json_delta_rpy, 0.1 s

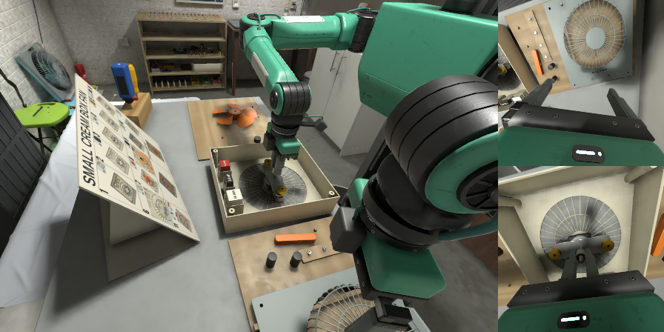R 559 19 876, 0 1 -100, 20 98 1, 16. L 687 351 1015, 0 1 -100, 57 82 1, 110. Base. Camera 874 393 1302, -39 -64 -66, -89 45 8

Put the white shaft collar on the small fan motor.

{"right": {"position": {"x": 0.0, "y": 0.1, "z": -3.3}, "grip": 0.00}}
